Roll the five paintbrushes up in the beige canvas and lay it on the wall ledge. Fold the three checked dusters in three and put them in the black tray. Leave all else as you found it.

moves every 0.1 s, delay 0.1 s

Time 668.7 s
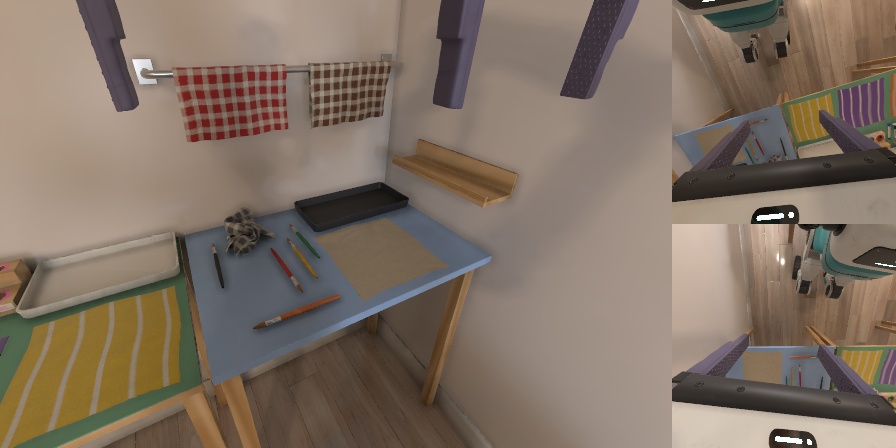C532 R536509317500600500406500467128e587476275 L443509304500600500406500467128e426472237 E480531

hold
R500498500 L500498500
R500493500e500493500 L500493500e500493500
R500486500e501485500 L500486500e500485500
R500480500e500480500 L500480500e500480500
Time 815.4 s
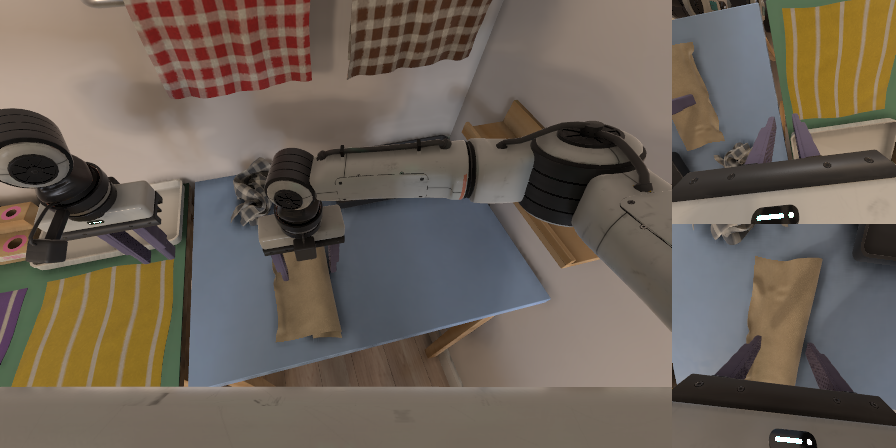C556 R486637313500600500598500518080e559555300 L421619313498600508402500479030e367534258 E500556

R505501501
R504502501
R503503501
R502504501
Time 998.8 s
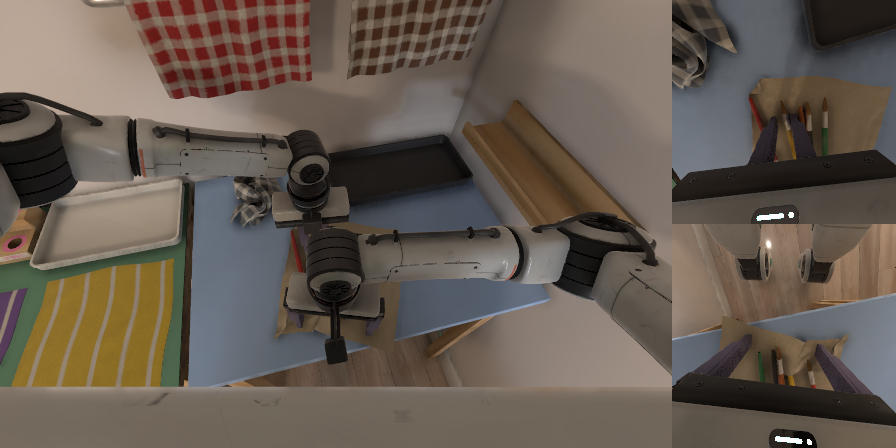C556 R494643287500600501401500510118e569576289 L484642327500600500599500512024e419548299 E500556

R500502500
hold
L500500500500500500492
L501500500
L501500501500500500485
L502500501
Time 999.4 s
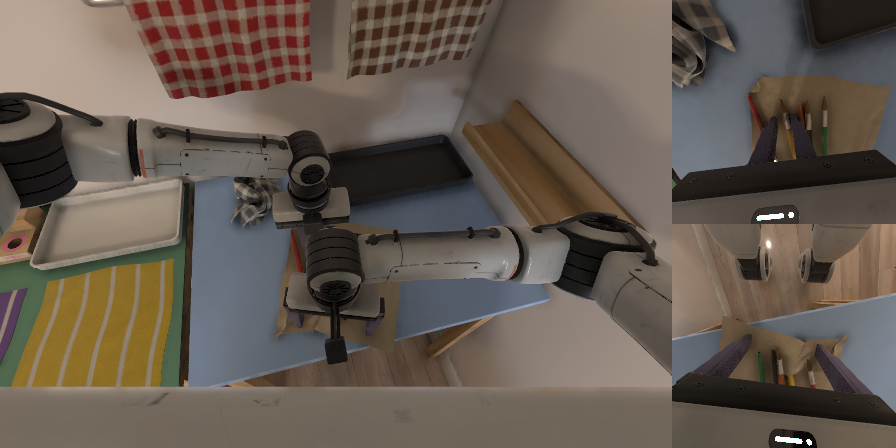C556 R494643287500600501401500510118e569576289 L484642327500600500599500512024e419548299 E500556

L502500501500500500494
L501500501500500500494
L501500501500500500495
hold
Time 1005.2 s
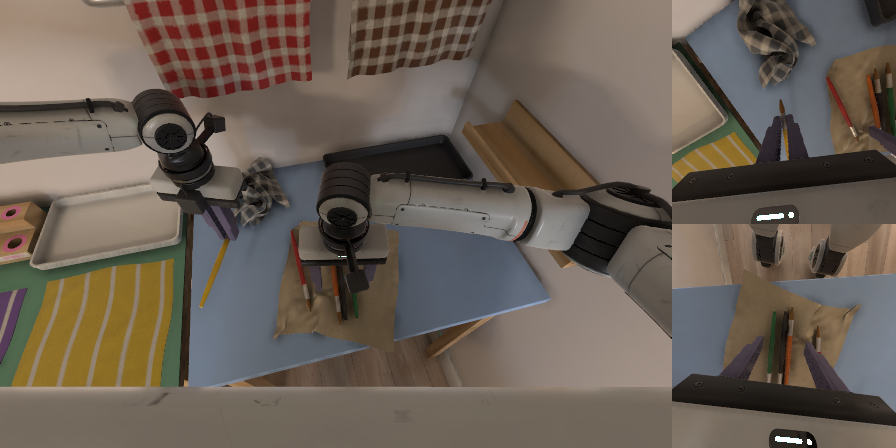C556 R503637306501600499400500498072e576570292 L446627328501600501599500485011e388537286 E500556

R500505514501498500496
R501504512501498500500
R501504510 L500500500
R501503507500499500500
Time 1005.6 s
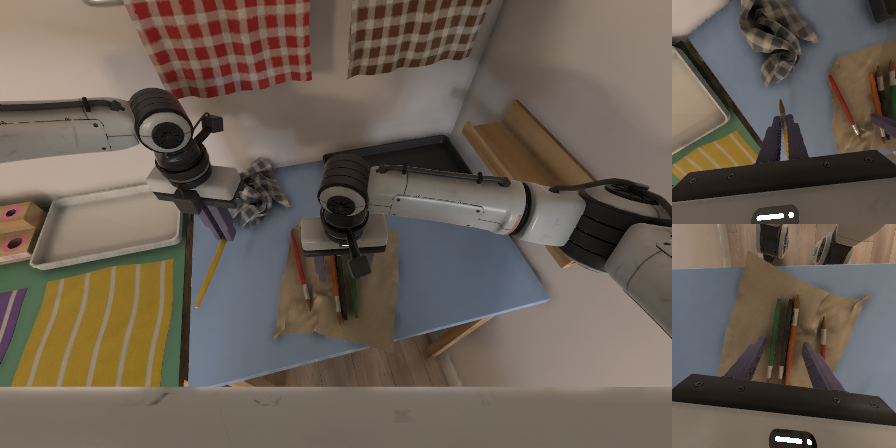C556 R503638311501600500400501494068e575569292 L445627328500600500599500485011e388536285 E500556

R500501504
R500500502
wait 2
R500501500
R500503500
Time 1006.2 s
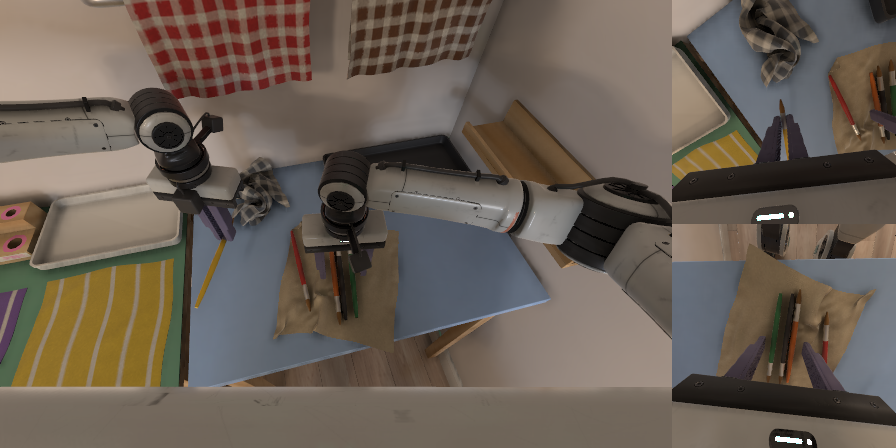C556 R503639313501600500400500494068e575569293 L445627328500600500599500485011e387536285 E500556

R500505500
R500505500500499500497
R500506500
R499506500501500501500e501499500
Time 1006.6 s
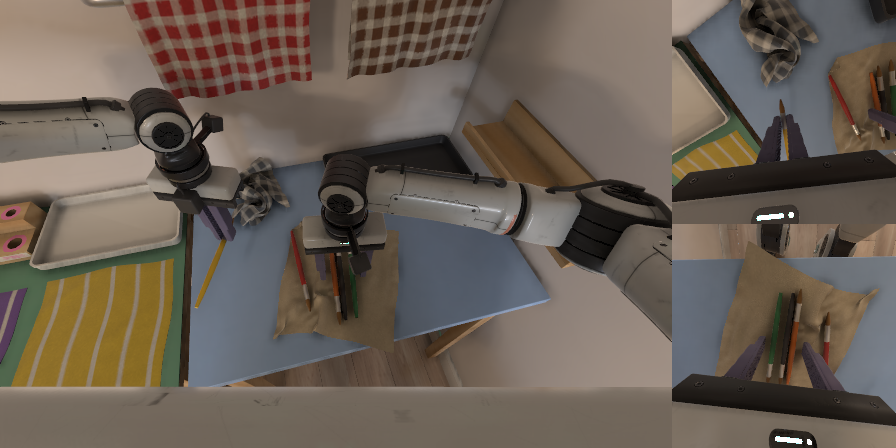C556 R503641313501600500400501493068e575569292 L445627328500600500599500485011e387536285 E500556

R499505500501500501493
R499502500500500500489
R499501500
R498500500500500500494
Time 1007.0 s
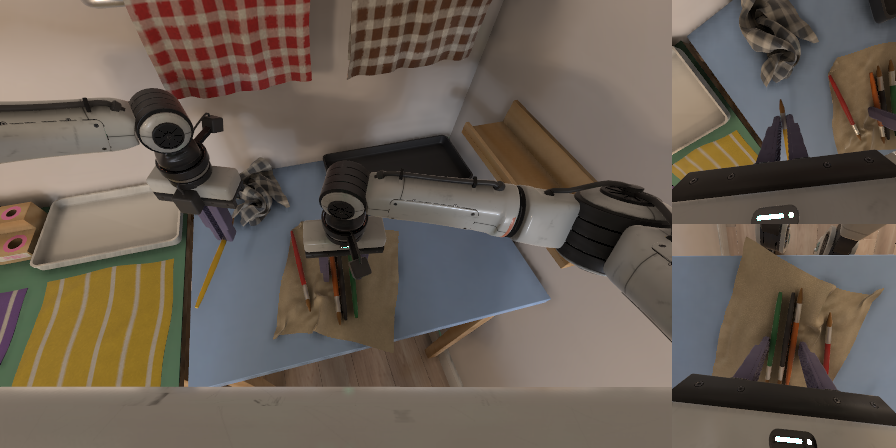C556 R503643313500600500400500493054e575570292 L445627328500600500599500485011e388537285 E500556

hold
R499500499500500500494
R498500499
R498500500500500500494
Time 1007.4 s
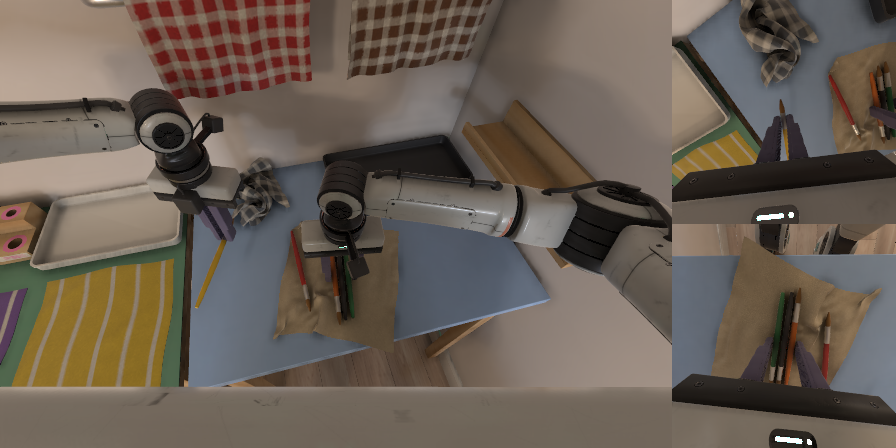C556 R502643313500600500400500493042e574570292 L445627328500600500599500485011e388537285 E500556

R499501500
R499500500
hold
R499500500500501500500
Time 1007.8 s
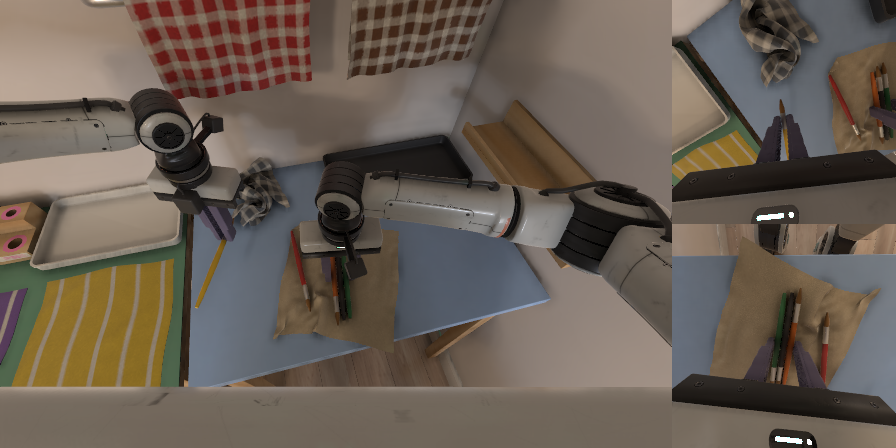C556 R501643313500600500400500493036e574570292 L445627328500600500599500485011e388537285 E500556

R499500500500502500500
R499500500500502500500
R499500500500503500500
R498500500500504500500
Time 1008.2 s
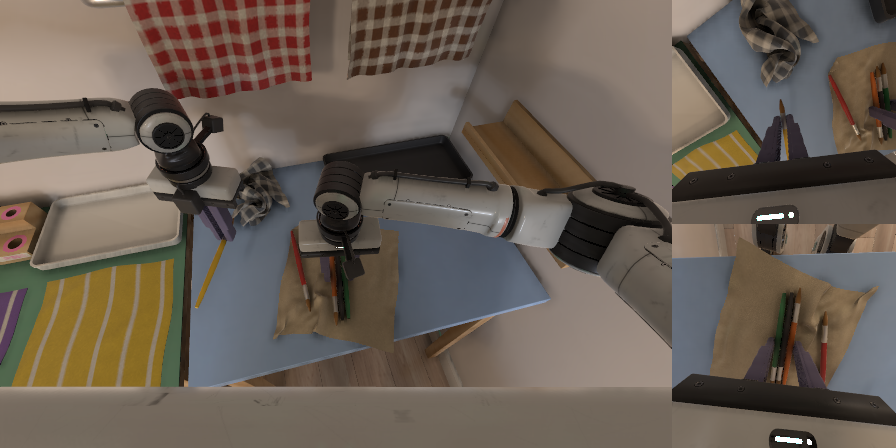C556 R501643313500600500400500495036e573570292 L445627328500600500599500485011e388537285 E500556

R498500501500504500500
R499500501500504500500
R499500500500504500500
R498500500500503500500
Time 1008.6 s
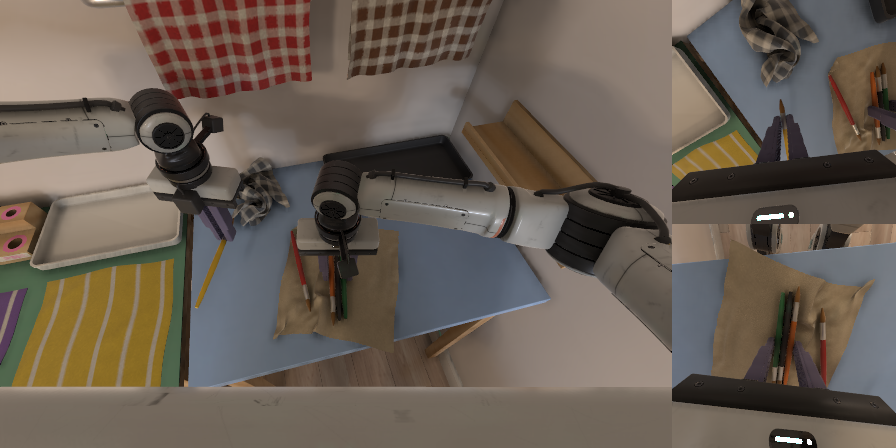C556 R500643313500600500400500501036e572570292 L445627328500600500599500485011e388537285 E500556

R498500501500503501500
R498500501500504501500
R498499501500504500500
R498499500500504500500
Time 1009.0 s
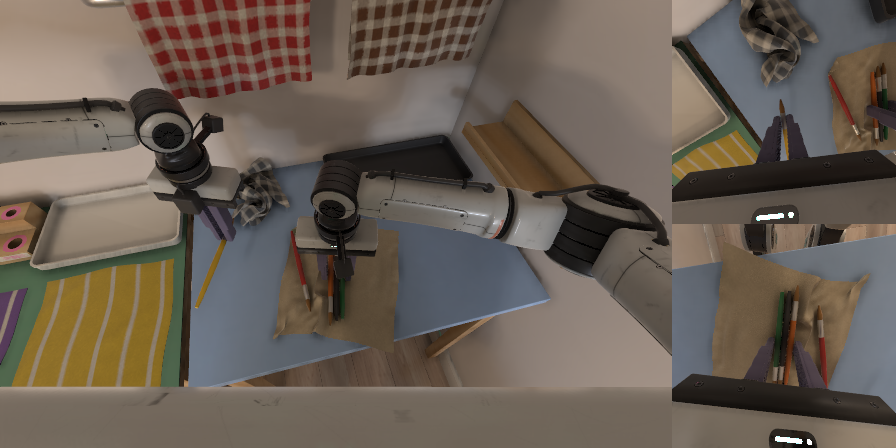C556 R500643313499600500400499506036e572571292 L445627328500600500599500485011e388537285 E500556

R498500500500503500500
R499500500500502500500
R499500501500502500500
R500500500500502500505
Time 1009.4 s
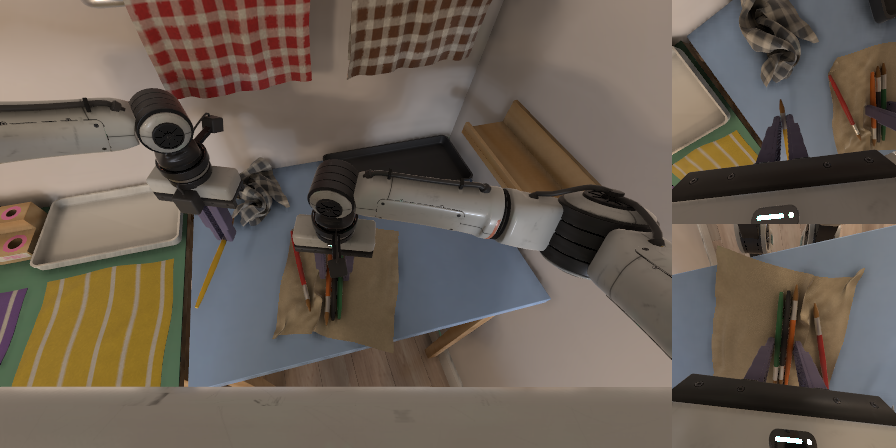C556 R499643313500600500401500511036e571571292 L445627328500600500599500485011e388537285 E500556

R500500500
hold
hold
R500500500500500500504
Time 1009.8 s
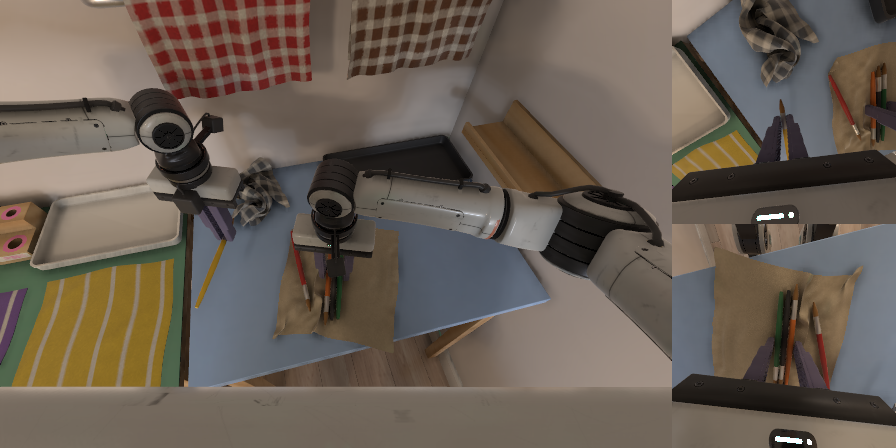C556 R499643313500600500401500513041e571571292 L445627328500600500599500485011e388537285 E500556

R500499500
R500498500
R499496500
R499494500
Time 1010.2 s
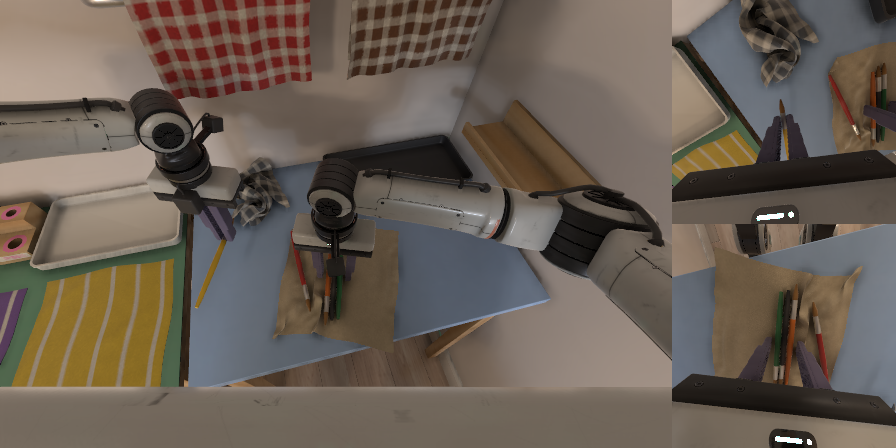C556 R499642313500600500401500513045e571571292 L445627328500600500599500485011e388537285 E500556

R499492500
R500491500500499500500
R498492501500498500500
R494493501500497500496
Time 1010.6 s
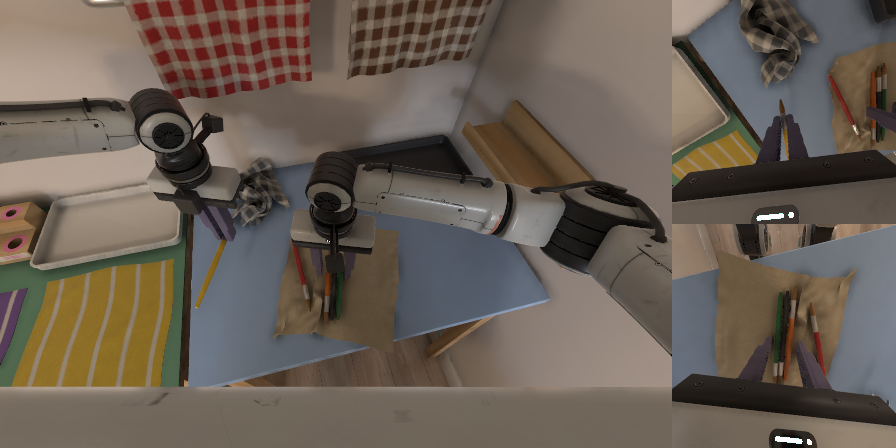C556 R498639313500600500401500513045e571570293 L445627328500600500599500485011e388537285 E500556

R489495502500495500500
R486497503500492500492
R483499504500490500500
R480500504500488500497
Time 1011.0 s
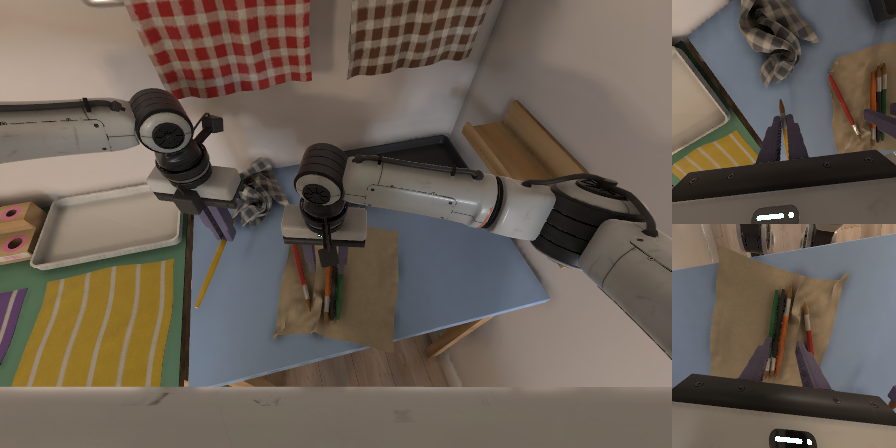C556 R494637314500600500400500504037e567569294 L445627328500600500599500485011e388537285 E500556

R479500504500488500500
R480500505501488500496
R482501505501489500500
R485502504500491500500
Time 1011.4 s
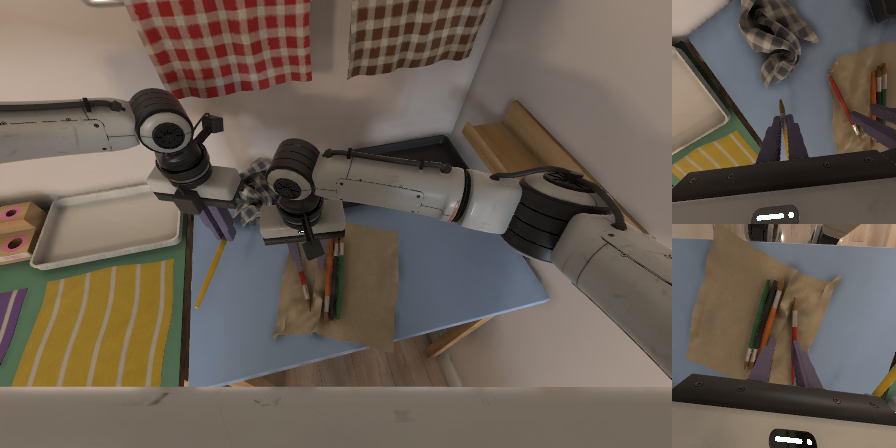C556 R485637316500600500401500486030e558567295 L445627328500600500599500485011e388537285 E500556

R489504502500494500500
R493504501501496500500
R497504500
hold
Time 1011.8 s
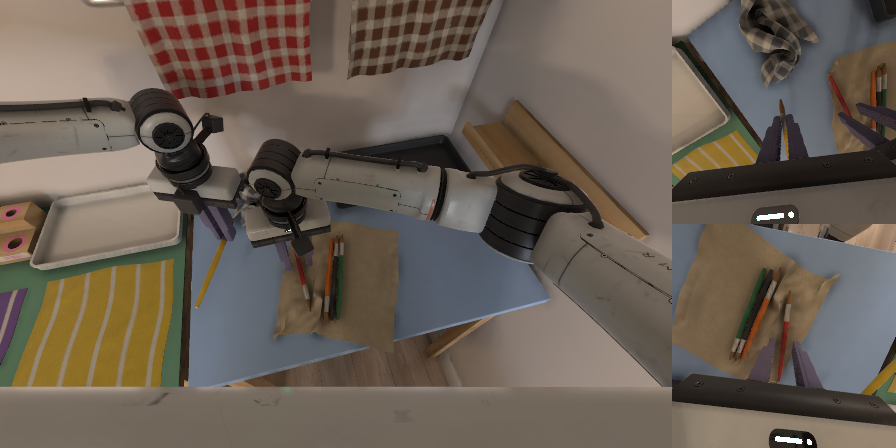C556 R480638317500600500403500476030e552567295 L445627328500600500599500485011e388537285 E500556

R500501500
hold
hold
R500503501
R500506501499500501497
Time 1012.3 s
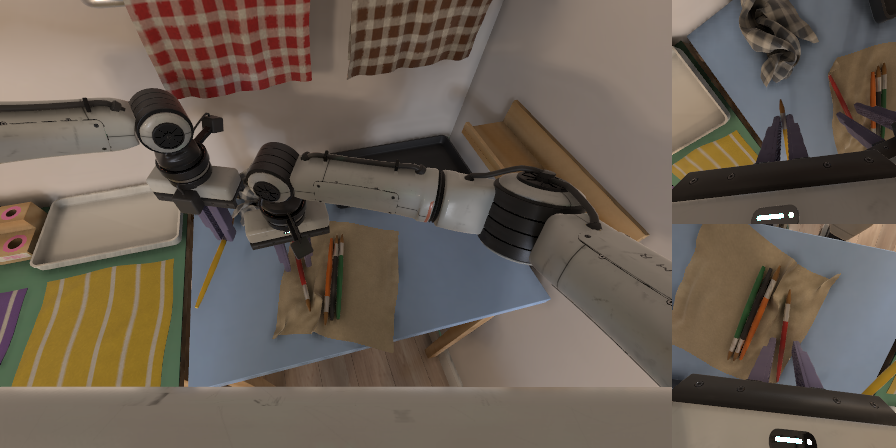C556 R480639317500600501403500476030e552567295 L445627328500600500599500485011e388537285 E500556

R500506500499499501500
R501506500
R500506500
R500506500500500500496e499499501
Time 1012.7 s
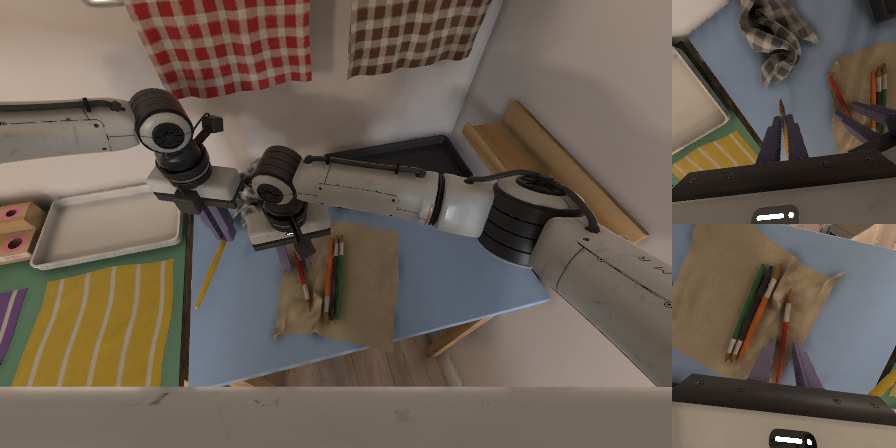C556 R480641318499600500403499475029e552568294 L445627328500600500599500485011e387537285 E500556

hold
hold
R500500500
R500500500500500500490
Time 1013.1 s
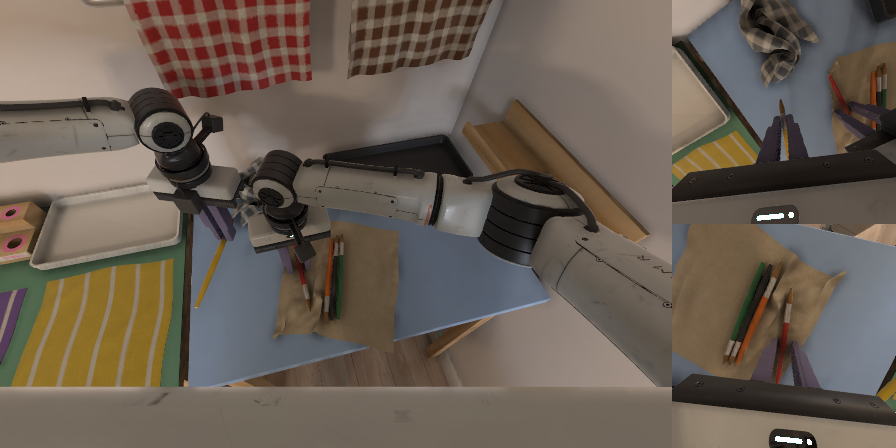C556 R480643318499600500403499475025e552568295 L445626328500600500599500485011e387536285 E500556

R500500500500500500490
hold
hold
R500500500500500500494
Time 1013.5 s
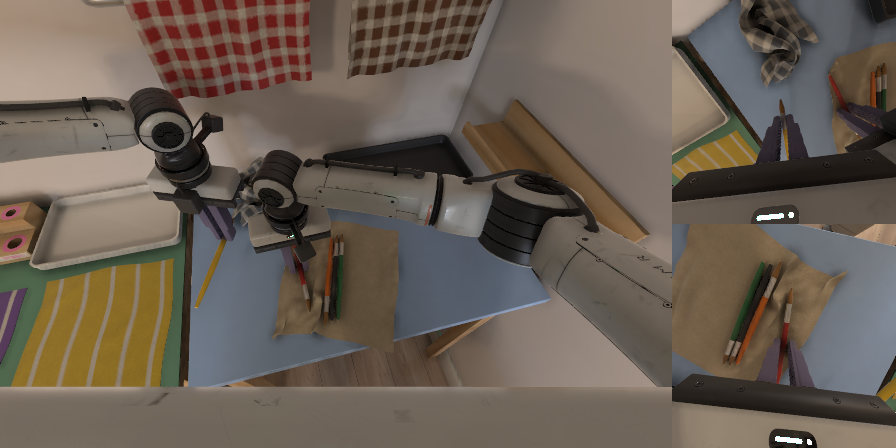C556 R480643318499600500403499475015e552568295 L445626328500600500599500485011e387536285 E500556

hold
hold
hold
R500500500500500500494
R500500500500500500494
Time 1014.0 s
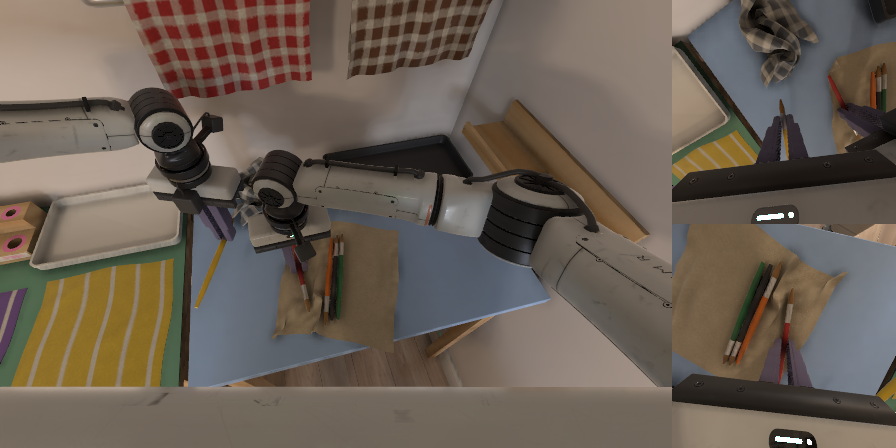C556 R480643318499600500403499475011e552568295 L445626328500600500599500485011e387536285 E500556

R500500500500500500494
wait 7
R500499500
R501497500
R501495500
R501493499
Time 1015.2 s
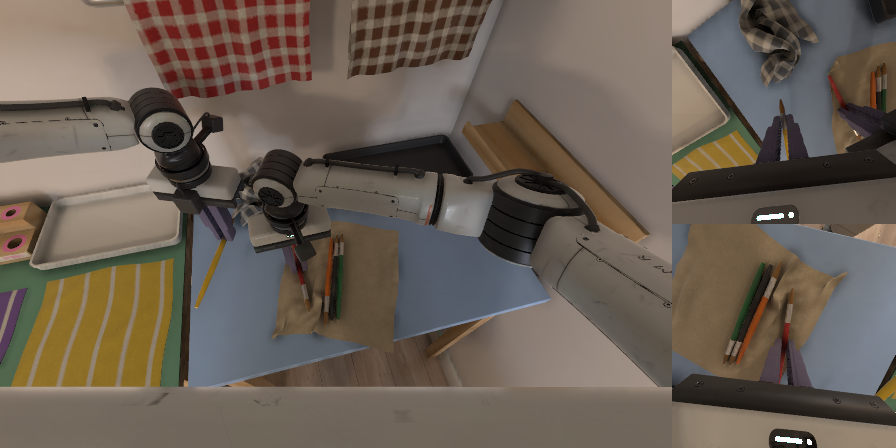C556 R480642318499600500403499475011e552567295 L445627328500600500599500485011e387536285 E500556

R503492499500501500500
R505493499500502500500
R507495498499505500500
R509497497499508499500
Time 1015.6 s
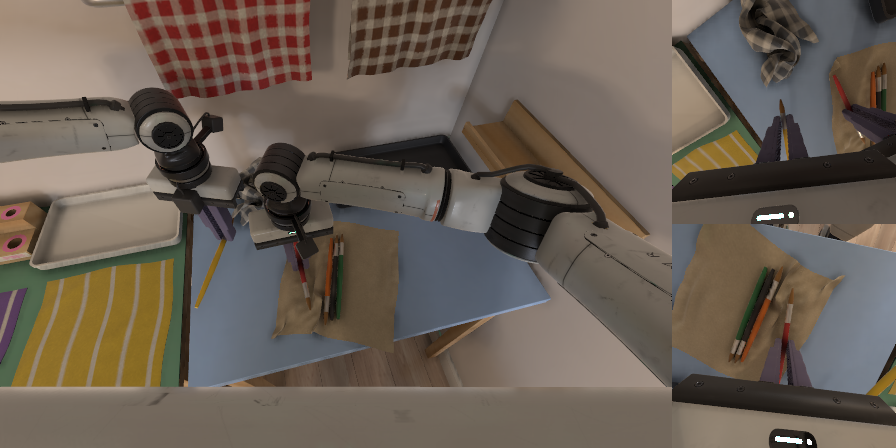C556 R482639317499600500403499476011e554566295 L445627328500600500599500485011e388536285 E500556

R510498496500509499500
R511500497500510500500
R512500498500511500500
R512500498500510499500
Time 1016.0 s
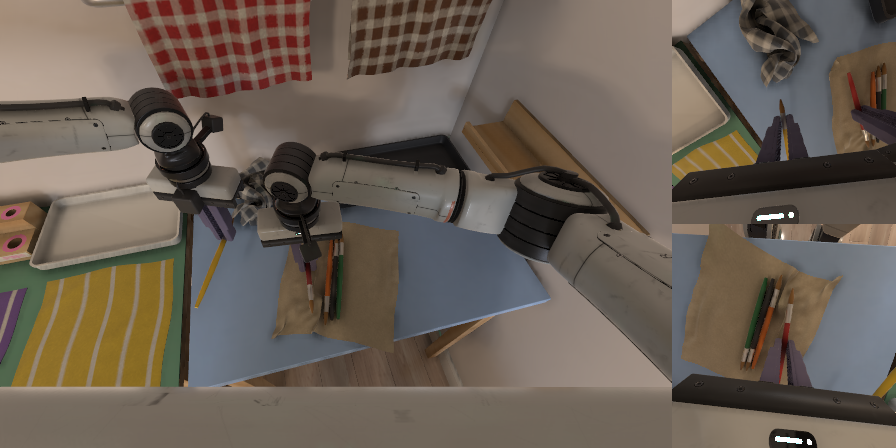C556 R486638316500600500401500490011e558567295 L445626328500600500599500485011e388536285 E500556

R510501497500509499500
R509502497500508500500
R506503498500506500500
R503503499499504500500
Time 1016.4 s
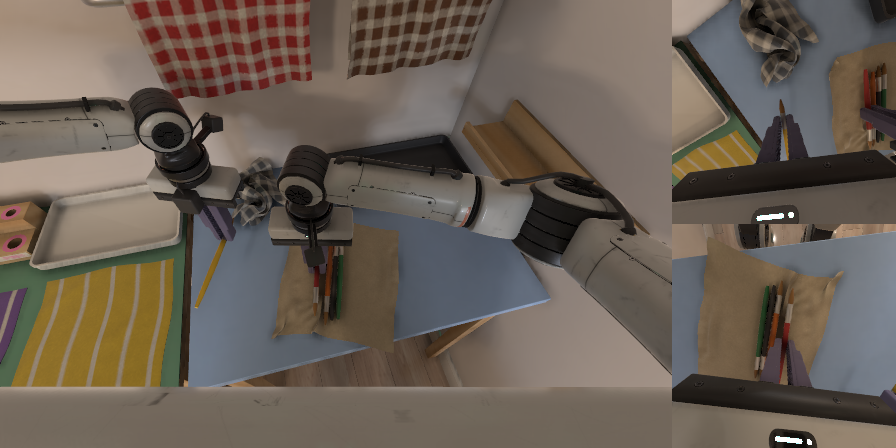C556 R491638315500600500400500504011e563569294 L445627328500600500599500485011e387536285 E500556

R502504500
R501504500500500500500
R500503500
hold
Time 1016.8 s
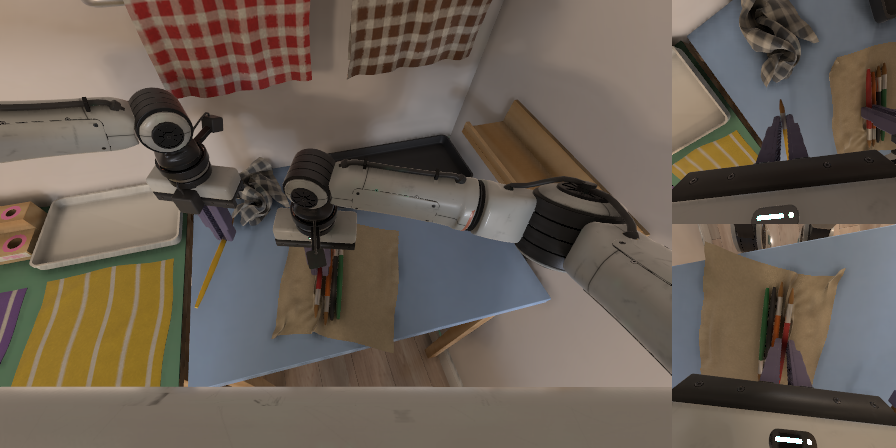C556 R492640314500600499400500508011e564570294 L445627328500600500599500485011e388536285 E500556

R500501500
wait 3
R500500500500500500507
hold
R500500500500500500510
R500500500500500500506
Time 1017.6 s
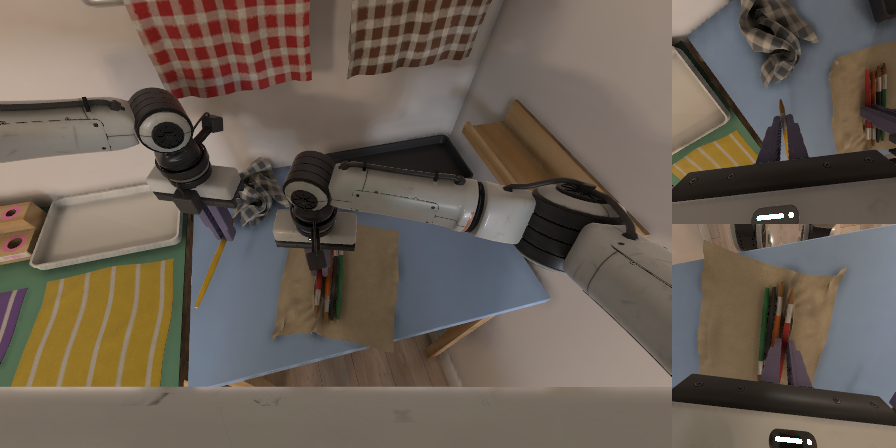C556 R491641314500600499400500507011e564570294 L445626328500600500599500485011e388536285 E500556

hold
hold
hold
hold
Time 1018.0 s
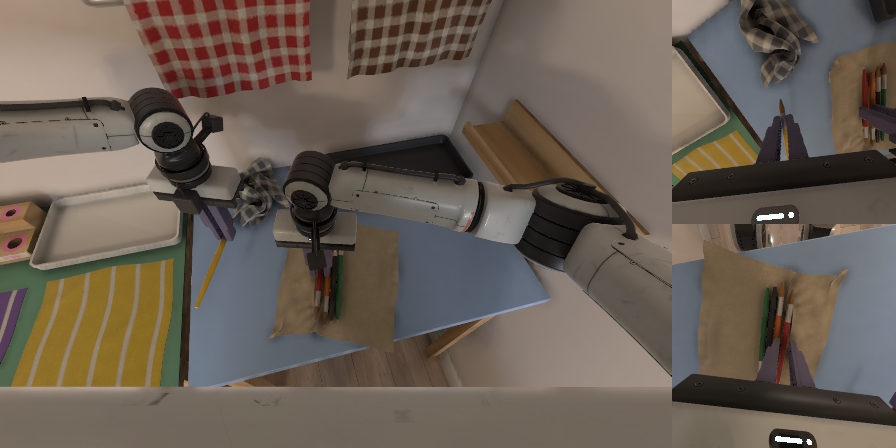C556 R491641314500600499400500507017e564570294 L445626328500600500599500485011e387536285 E500556

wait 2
R500499500
R500497500500500500504
R500494500
R500491500500500500508
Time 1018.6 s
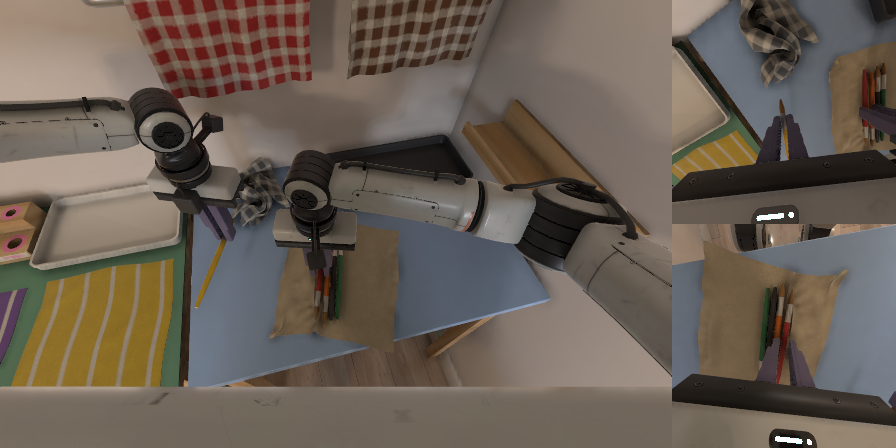C556 R491640314500600499400500507017e564570294 L445626328500600500599500485011e387536285 E500556

R498490497 L501500500
R496491492501500500500 L503501501
R491493484 L507501502
R487495477501500500505e492500500 L510502503
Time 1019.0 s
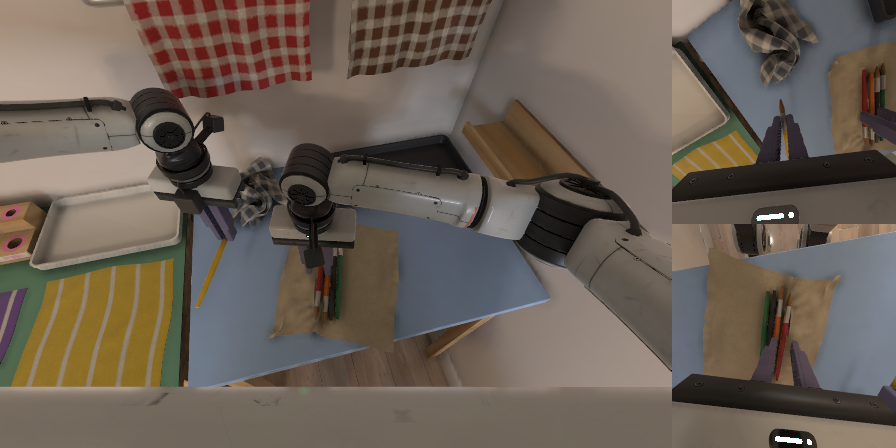C556 R491636313500600500400500507025e564569294 L446627328500600500599500485011e388537286 E500556

R484497471502500500500e489502499 L511502504
R483498468e485505498 L512502505
R482499466501500500500e483507496 L513502505
R481499466502500500504e481506496 L514503505
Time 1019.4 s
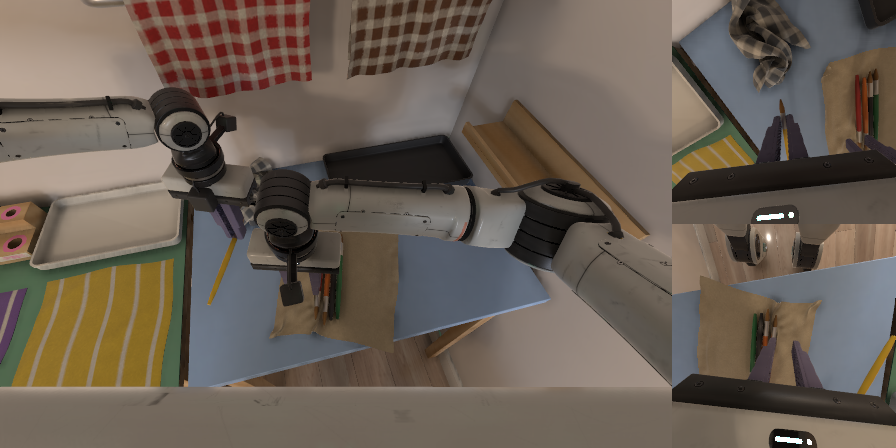C556 R484635301500600503400500507030e559570294 L451628329500600500599500485011e392538289 E500556

R484499469 L515503504501500499500
R486499474501499500500 L517503502e512500508
R490500482 L520504501
R494500489500500500500 L523504500500499500500
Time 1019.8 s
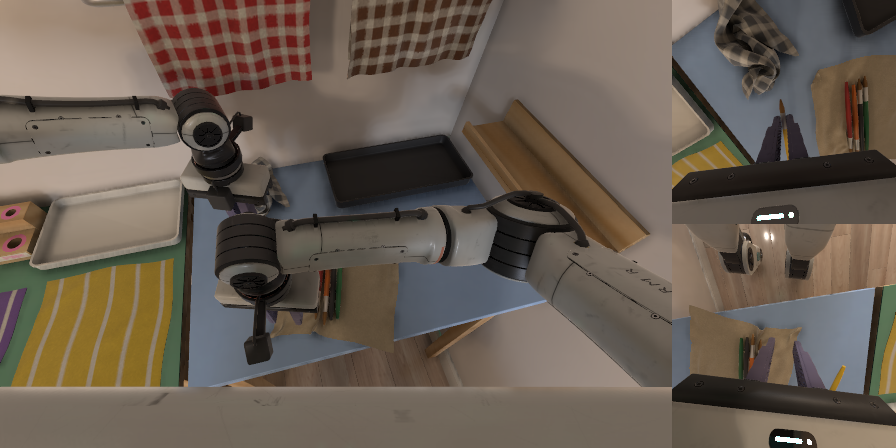C556 R477634288500600505400500507034e551572292 L458629331500600500599500485011e397538292 E500556

R497500495 L526505499500498500500
L528506498500498500500
L528506497500498500500
L528505497501498500500
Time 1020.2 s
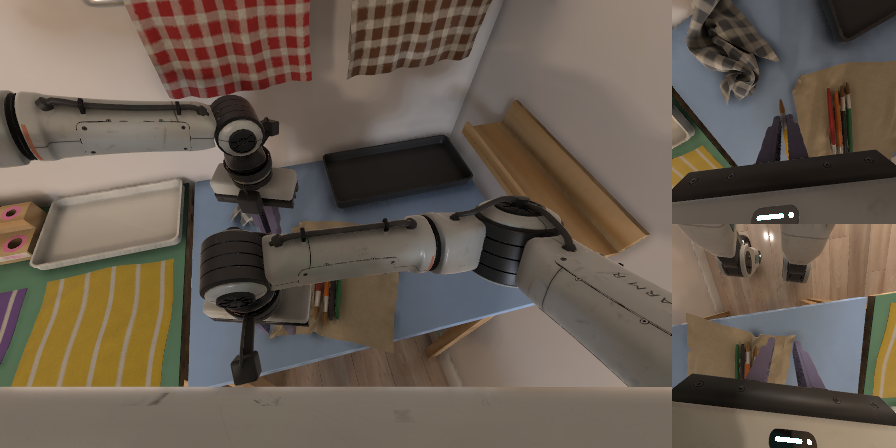C556 R475634285500600505400500507034e549573291 L469631330500600500599500487011e406540297 E500556

L528505497500498499500
L528505497500498499500e523503508
L525505498500498500500
L521506498
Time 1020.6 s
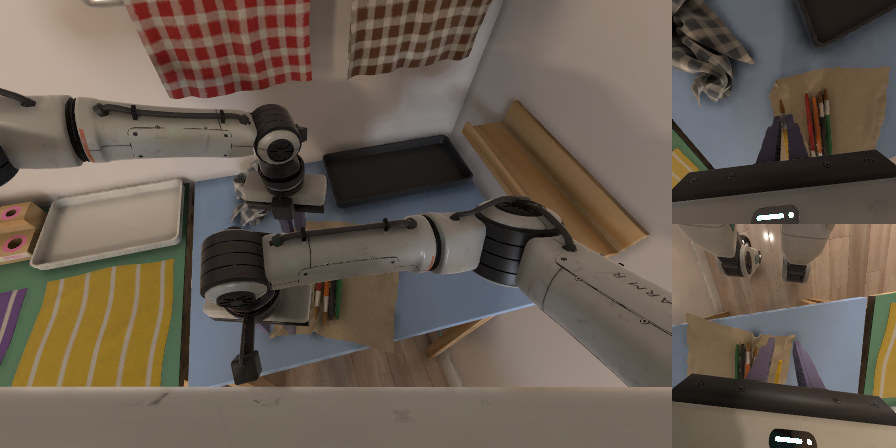C556 R475634285500600505400500507034e549573291 L481634329500600500600500490011e415543300 E500556

L515507498500499499500
L509506499
L504506499
L501506500
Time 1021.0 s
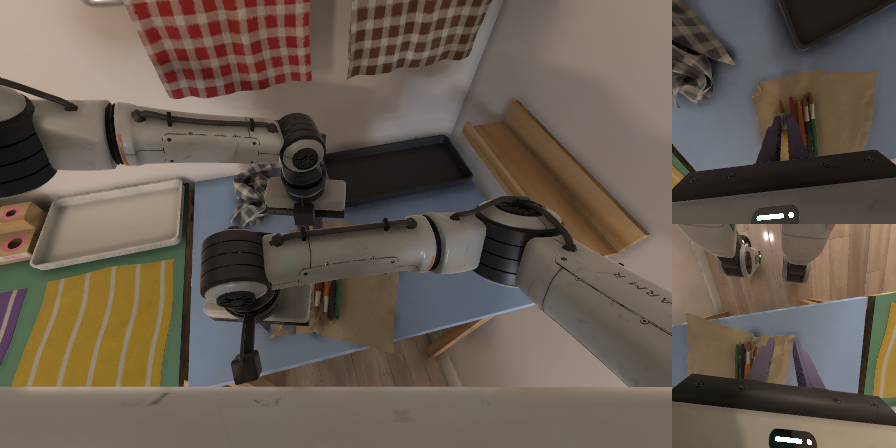C556 R475634285500600505400500507034e549573291 L488636328501600500600499492011e421545302 E500556

L500504501
L500502500
hold
hold
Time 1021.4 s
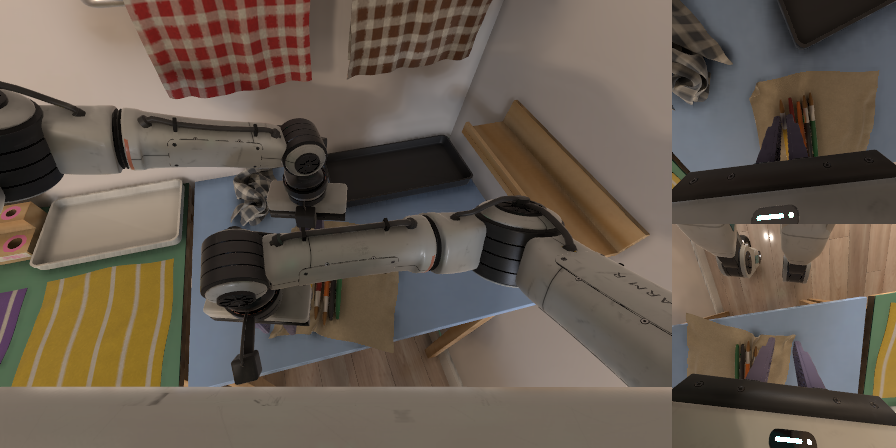C556 R475634285500600505400500507034e549573291 L488638328501600500600499492011e422546302 E500556

hold
L500502500
L501503500
L501504500
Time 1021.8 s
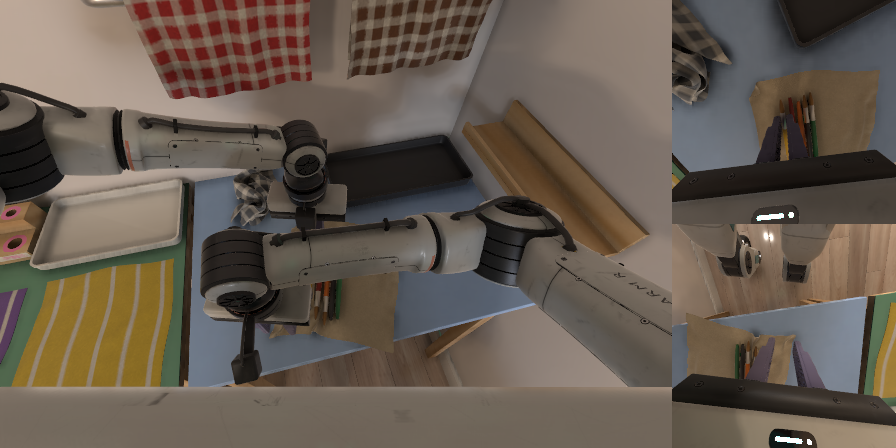C556 R475634285500600505400500507034e549573291 L488639328501600500600499492011e422546302 E500556

L501504500
L501504500
L501504500
hold
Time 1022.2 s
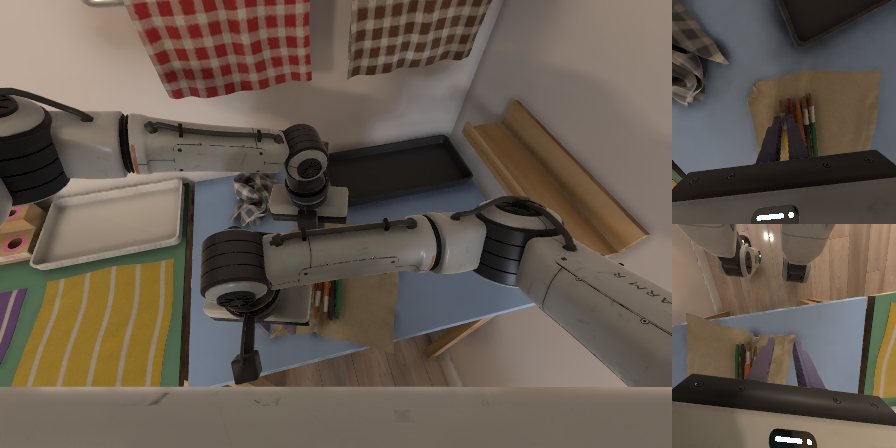C556 R475634285500600505400500507034e549573291 L489641328501600500600499492011e423547301 E500556

L500500501500500501507
hold
L500500500500500500510
L500500500500500500506
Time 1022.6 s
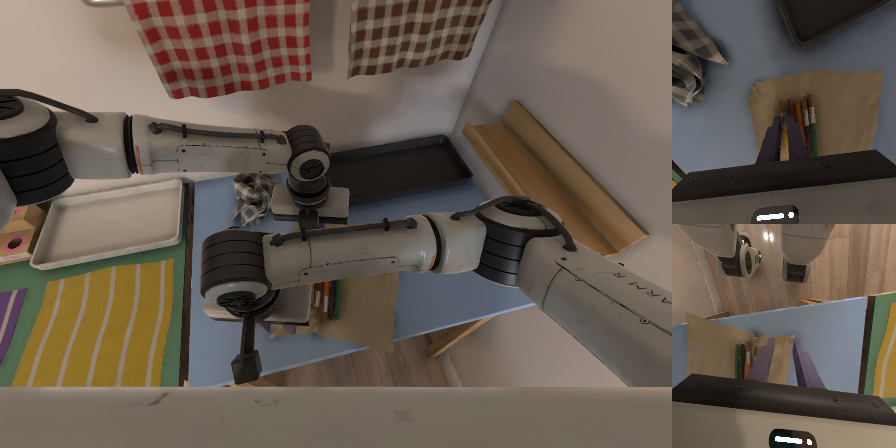C556 R475634285500600505400500507034e549573291 L489641328500600500600500492020e424547302 E500556

hold
hold
hold
hold
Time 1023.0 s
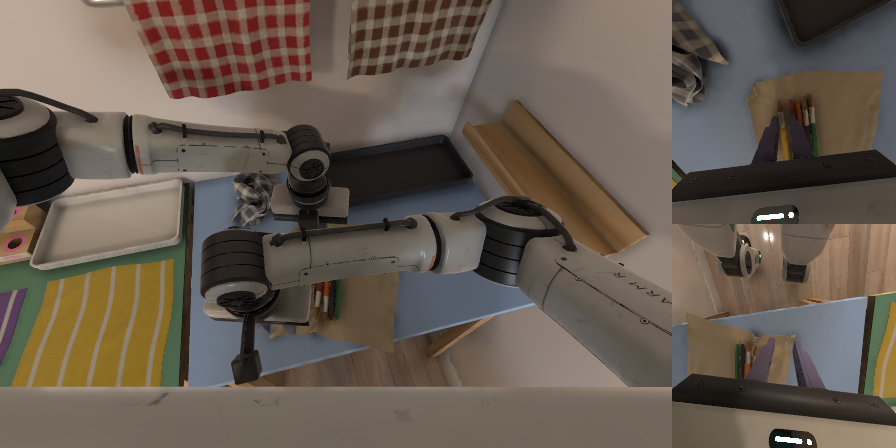C556 R475634285500600505400500507034e549573291 L489641328500600500600500492017e424547302 E500556

hold
hold
L500499500
L500497500
L500495500500500500503
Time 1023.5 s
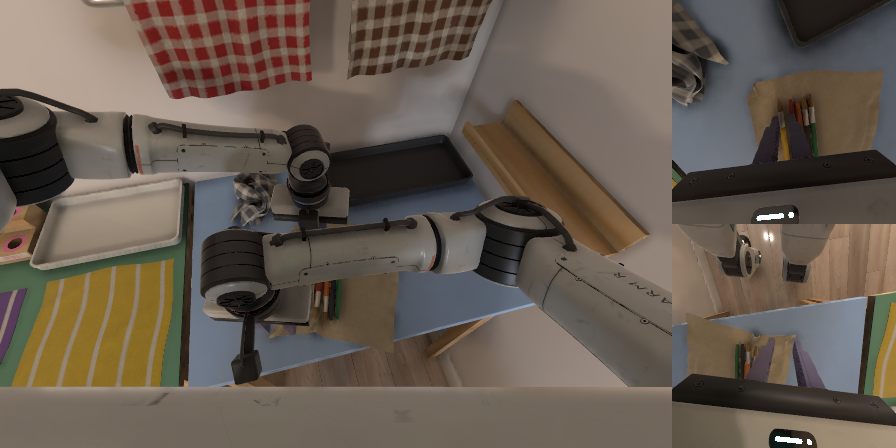C556 R475634285500600505400500507034e549573291 L489641328500600500600500492017e424547302 E500556

L499493500500500500505
R501500501 L498492501
R501501503 L497492502500499500509
R501502505499499500500 L494495504
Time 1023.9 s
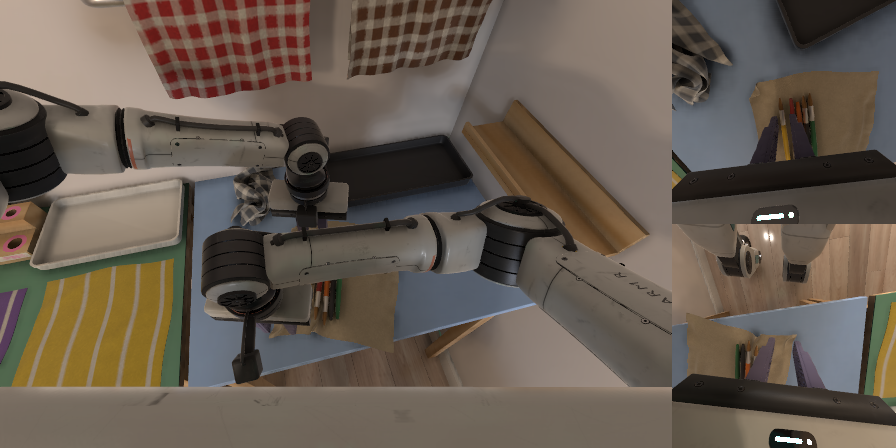C556 R475634285500600505400500507034e549573291 L489637328500600500600500492026e423546302 E500556

R501503508 L490497507499499500504
R502503510499499500500 L488499510
R503504511499498500500 L487501511500499500504
R502504510498498500500 L488502509500499500500
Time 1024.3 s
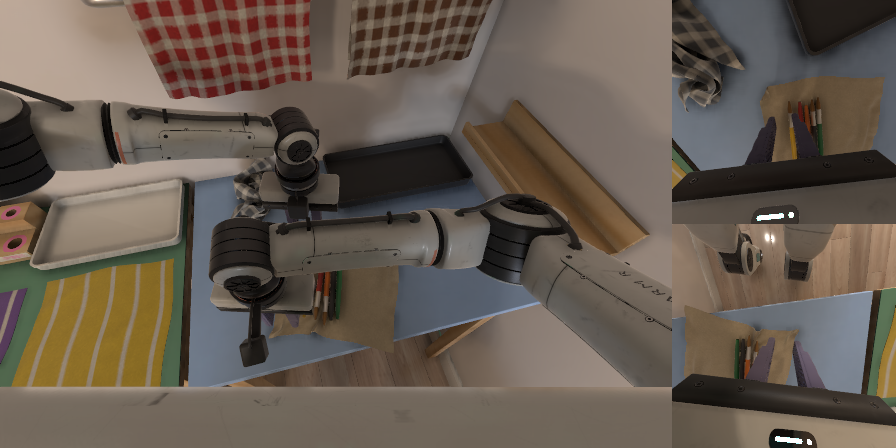C556 R476635289500600504400500505034e550573292 L484636332500600499600500493034e420545301 E500556

R502505509 L490503508499499500500
R501505506 L492504506
R501506504500499500500 L495505503500499500500e499499500
R500506501 L498506502
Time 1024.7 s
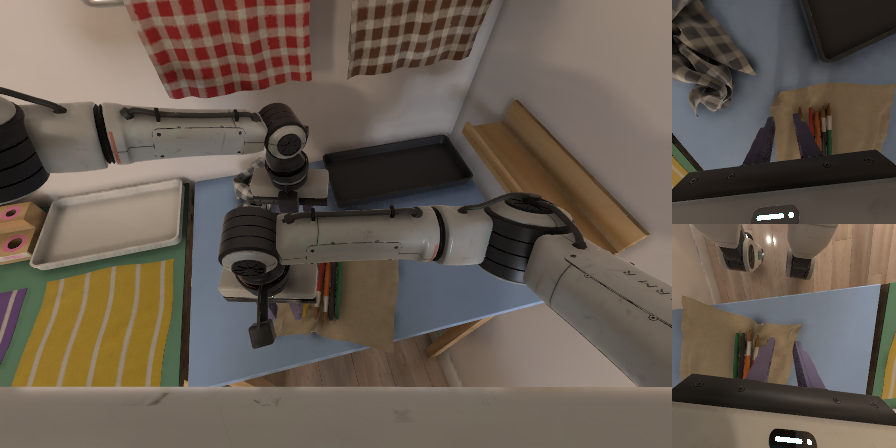C556 R476638292500600502400500504034e551573292 L480638335500600498600500495034e418546301 E500556

R500506500 L500505501
R500504500 L500504500
R500502500
L500501500
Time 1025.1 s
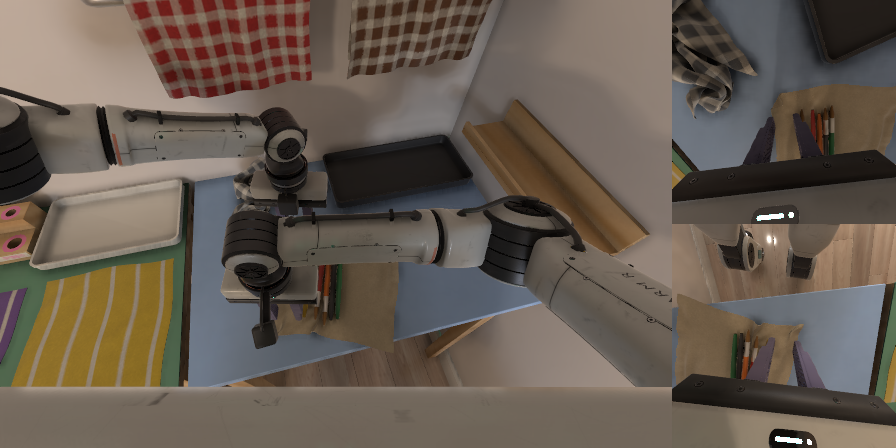C556 R476640292500600502400500503034e552574291 L480640335500600499600500495034e419546301 E500556

hold
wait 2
R500503500 L500503499
R499506501500500500497 L499506499500500500497
R498507501 L499507500
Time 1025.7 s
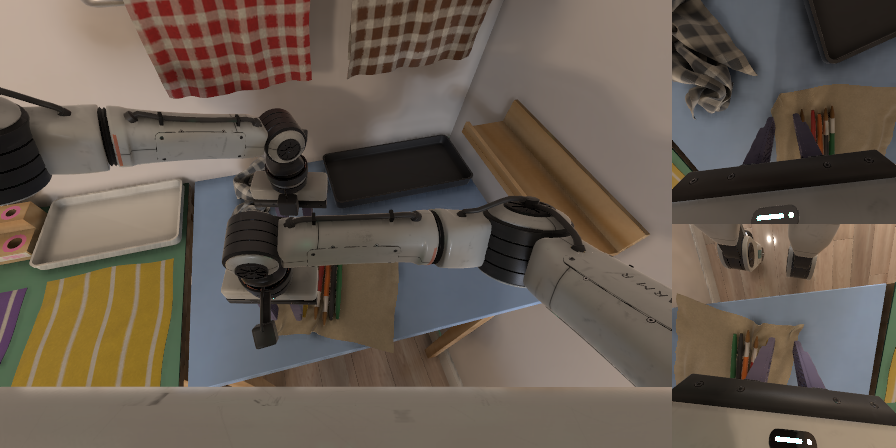C556 R476640292500600502400500503034e552574291 L480640335500600499600500495034e419546301 E500556

R498506500 L499506500
L500503500
R500501500
hold
